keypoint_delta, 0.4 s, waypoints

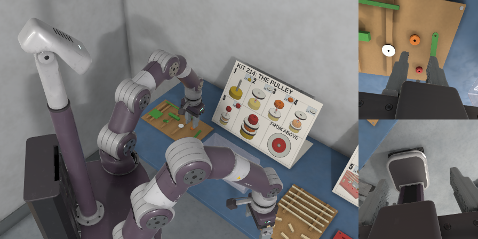R 228 1086 638, 0 100 0, 23 0 -97, 94. L 49 1253 1252, -1 100 -2, 73 0 -68, 31. Base. Camera 1319, 0 70 71, 100 0 0

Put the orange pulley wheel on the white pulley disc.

R500500500 L502508520503500502501501500 B500500500
